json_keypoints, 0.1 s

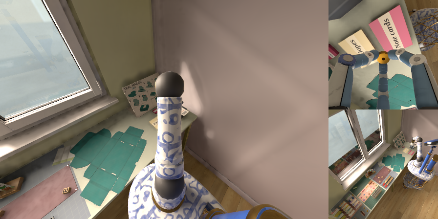R 370 -351 910, 0 1 -100, -49 87 1, 18, tips 0 -17 145, 15 9 145, -14 8 145. Base. Head -46 44. Camera -3 92 1537, 50 -52 -69, -72 -69 0
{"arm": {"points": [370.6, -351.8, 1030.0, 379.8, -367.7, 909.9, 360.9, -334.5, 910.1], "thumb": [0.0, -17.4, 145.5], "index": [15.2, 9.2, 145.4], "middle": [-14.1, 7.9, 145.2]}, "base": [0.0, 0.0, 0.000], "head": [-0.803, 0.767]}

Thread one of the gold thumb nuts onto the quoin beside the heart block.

{"arm": {"points": [342.1, -372.5, 1029.8, 349.4, -380.8, 909.7, 334.0, -362.9, 909.8], "thumb": [0.0, -6.8, 140.3], "index": [0.4, -0.1, 137.4], "middle": [-0.2, 1.9, 138.2]}}
